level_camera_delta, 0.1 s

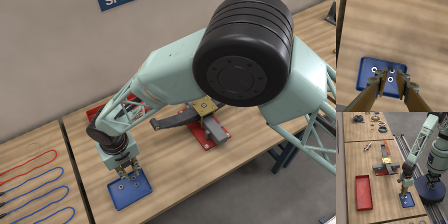R -232 891 388, 0 100 0, 85 0 53, 28. Base. Camera 960, -7 79 61, 100 9 0

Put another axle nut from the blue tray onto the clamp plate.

R500522501 B500500500
